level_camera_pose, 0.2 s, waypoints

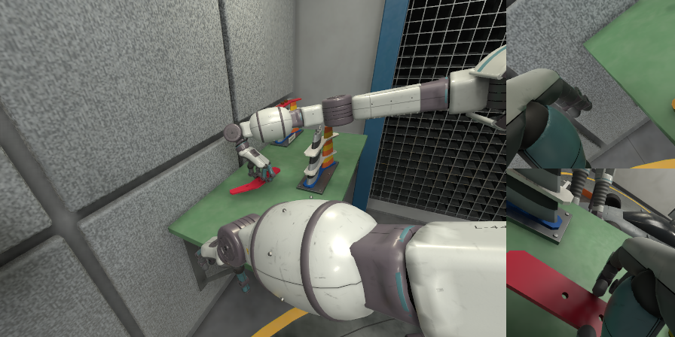R -9 565 893, 1 100 1, 78 0 -63, 27, tips 25 24 135, 25 88 135, 9 55 79. L -124 559 407, 1 100 0, 80 -1 -60, 119, tips 21 14 152, 34 -128 154, 9 -130 155. Base. Camera 1422, -4 49 87, 100 8 0
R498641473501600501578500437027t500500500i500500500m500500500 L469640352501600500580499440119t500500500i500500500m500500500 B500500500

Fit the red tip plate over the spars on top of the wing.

R498629474501600500558499419012t501523491i504478490 Lt501500501i500498500
